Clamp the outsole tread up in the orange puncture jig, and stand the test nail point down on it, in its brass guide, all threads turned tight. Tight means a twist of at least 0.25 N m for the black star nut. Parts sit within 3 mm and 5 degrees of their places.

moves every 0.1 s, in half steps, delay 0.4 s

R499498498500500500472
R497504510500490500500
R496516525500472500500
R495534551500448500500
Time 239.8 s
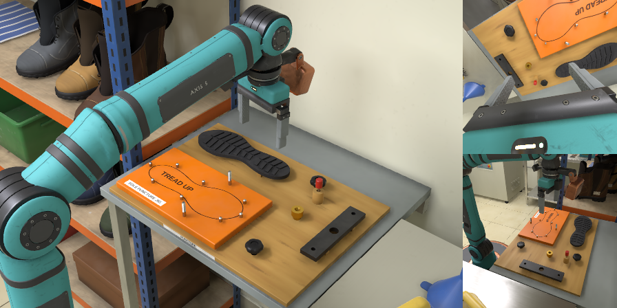C535 R516685531500600500440500580110

R492554575500424500500
R492570595500410500500
R488578607500402500500
R490584613500400500500
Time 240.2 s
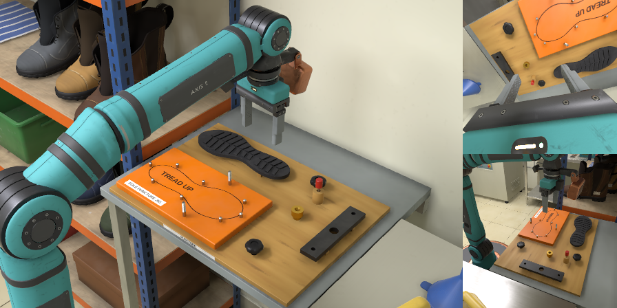C535 R516686533500600500434500575082

R488586614503400500500
R490590613501400502500
R489592611501400502500
R490594606501400502500
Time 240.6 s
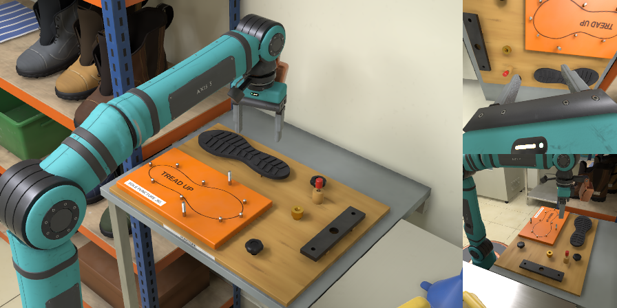C535 R515698549500600499406500534082

R489594599503400500500
R493586579503408500500
R495574555502422499500
R495550531500446500500
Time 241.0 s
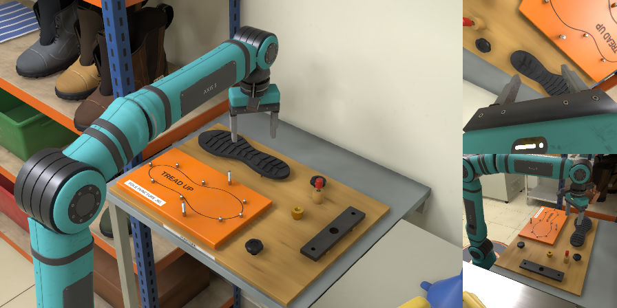C535 R513713568500600499403500478082

R497526512500470500500
hold
hold
R500498497
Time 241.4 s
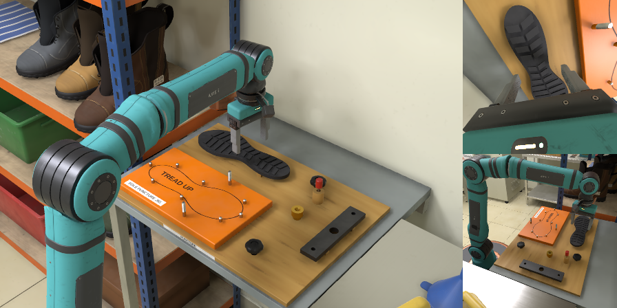C535 R512727580500600500425500433082

hold
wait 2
R499496496
R499494496
hold
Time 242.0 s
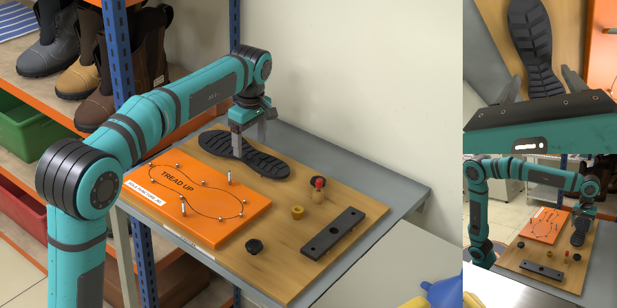C535 R512729582500600500431500427082

R499496496
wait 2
R500510500
R501522502
R501530502
R502532499
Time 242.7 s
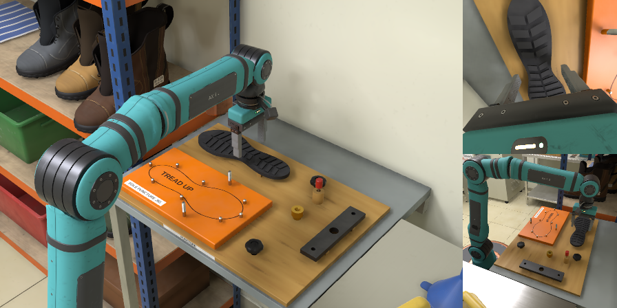C535 R512729581500600500431500427082

R500524497
R500518497
hold
hold
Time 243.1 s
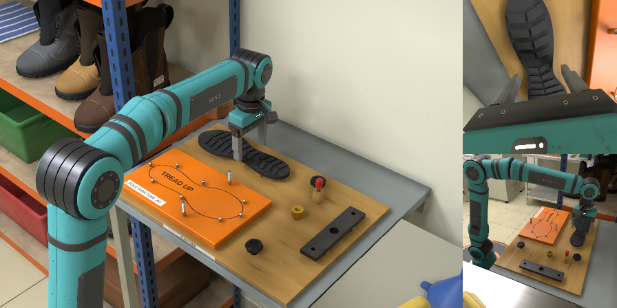C535 R512733582500600499431500427082

hold
hold
R499498498500498500460
R499498498500498500460
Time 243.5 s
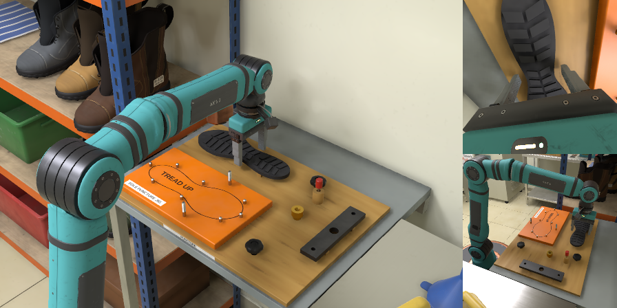C535 R512736582500600500431500427082

R499498498500500500460
R500498497501500502490
R499494496501500502490
R497480495500500500490
R493460493500504500500
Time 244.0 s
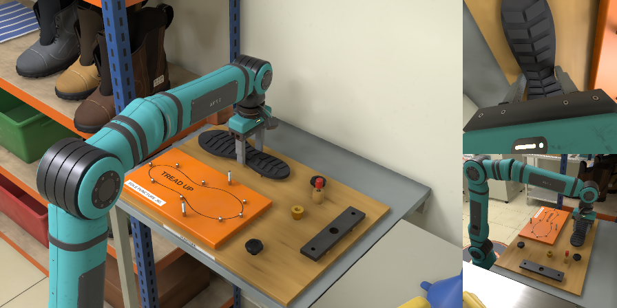C535 R512736582500600499432500427057

R486442488502522499500
R479430481503544500500
R473428475503574500500
R466432470501598502500
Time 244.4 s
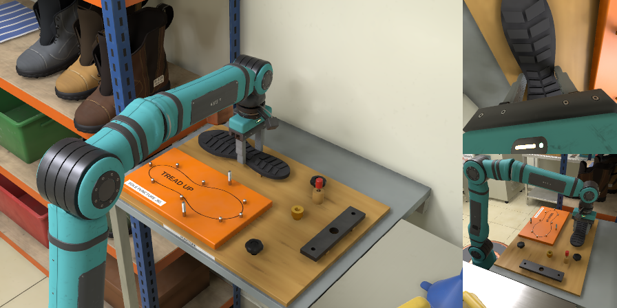C535 R512736582500600500432500427057

R461440466500612500500
R456444463500618500500
R451448459500618500500
R450452457500620500500
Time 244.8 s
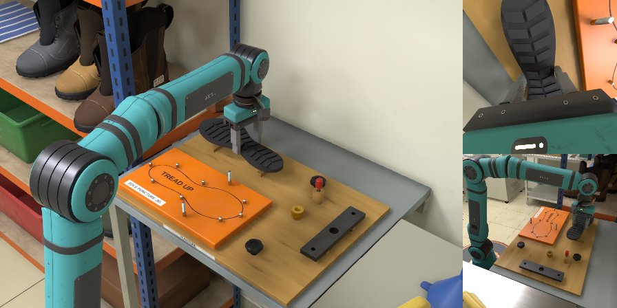C535 R509726579500600500418500442057

R449456456500620500500
R447460454500620500500
R446464452502620499500
R443468452502620499500
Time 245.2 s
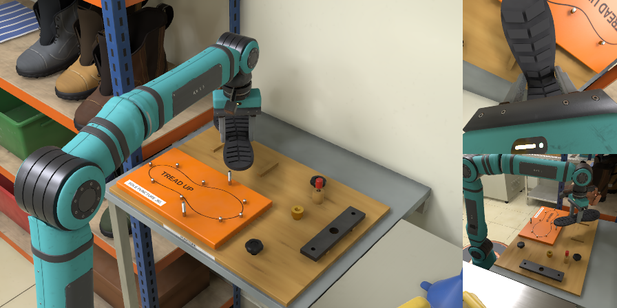C535 R503717574500600500400500504057

R442474450502620499500
R442478450500620500500
R442486450500620500500
R441492449500620500500
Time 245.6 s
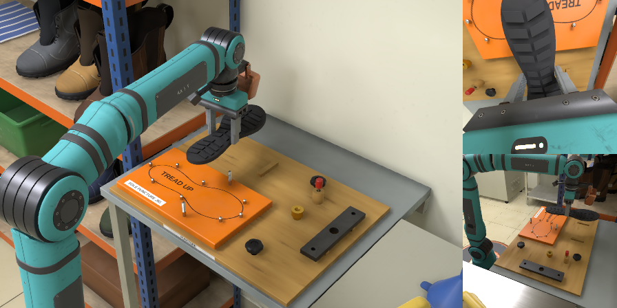C535 R494711567500600500425500566057

R442502450500620500500
R443514452500618500500
R451530459500604500500
R461548466500584500500
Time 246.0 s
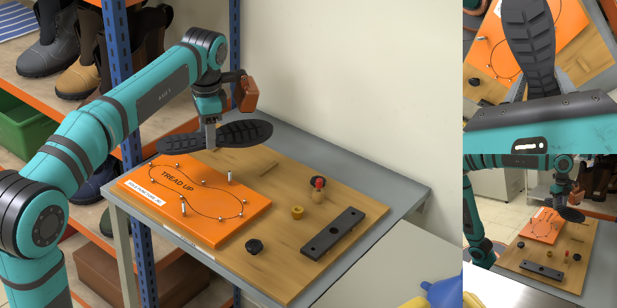C535 R485708559500600500484500599057

R474568477500554500500
R485586486
R493584493
R497572495
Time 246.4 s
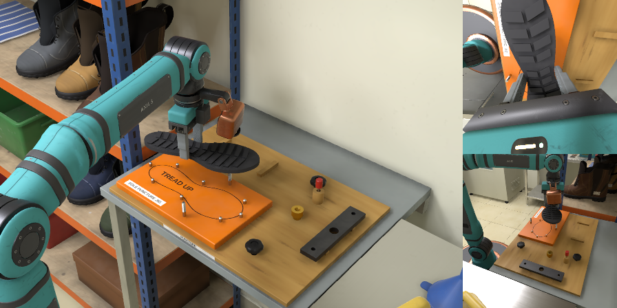C535 R476710552500600500549500587057

R498544497
hold
hold
hold
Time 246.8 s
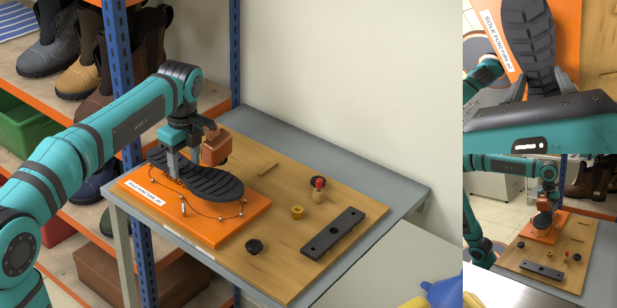C535 R473723549500600500568500574057

hold
hold
hold
R499496498500502500500
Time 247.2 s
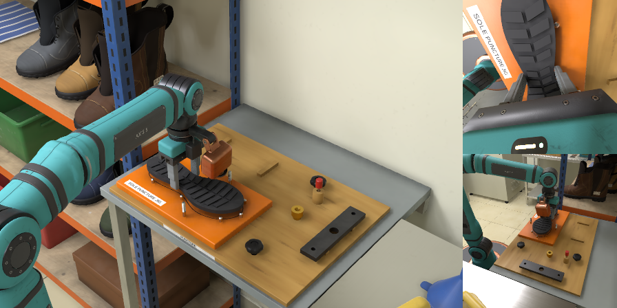C535 R472729549500600500568500574057

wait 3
R500498500
R500502500499502498500
R500506500
R499508498
R499512498
